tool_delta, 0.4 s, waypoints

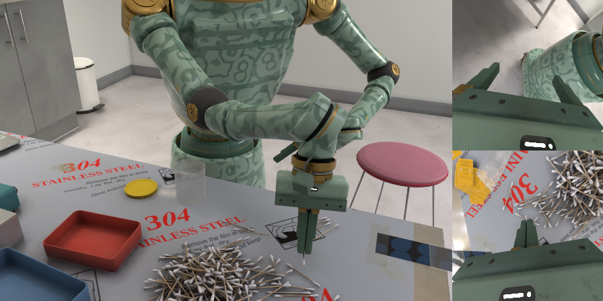R 131 447 513, -5 97 -25, -99 -2 15, 1. L 162 575 962, -76 65 3, -16 -23 96, 110. Camera 1134, 0 46 89, 100 0 0

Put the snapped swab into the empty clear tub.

R503528469514543485499 L500500500
